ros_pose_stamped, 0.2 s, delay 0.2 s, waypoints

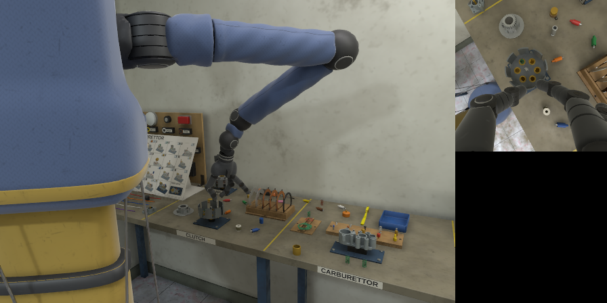R 466 -415 139, 26 17 -95, 34 -94 -8, 70, tips 0 -20 177, 15 18 178, -15 126 155. Base. Camera -858 -369 632, 97 -7 -22, -8 -100 -4
pose: {position: {x: 0.4655, y: -0.4150, z: 0.1386}, orientation: {x: -0.974, y: -0.163, z: -0.143, w: 0.065}}
gripper: {position: 0.0698}
thumb: {thumb_x: 0.0000, thumb_y: -0.0201, thumb_z: 0.1765}
index: {index_x: 0.0152, index_y: 0.0181, index_z: 0.1780}
middle: {middle_x: -0.0152, middle_y: 0.1262, middle_z: 0.1554}
base: {forward: 0.0000, left: 0.0000, turn_left: 0.000}

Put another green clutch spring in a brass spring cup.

pose: {position: {x: 0.3629, y: -0.5259, z: 0.1317}, orientation: {x: -0.991, y: -0.021, z: -0.127, w: 0.040}}
gripper: {position: 0.0695}
thumb: {thumb_x: 0.0000, thumb_y: -0.0200, thumb_z: 0.1758}
index: {index_x: 0.0152, index_y: 0.0180, index_z: 0.1781}
middle: {middle_x: -0.0152, middle_y: 0.1252, middle_z: 0.1565}
base: {forward: 0.0000, left: 0.0000, turn_left: -0.001}
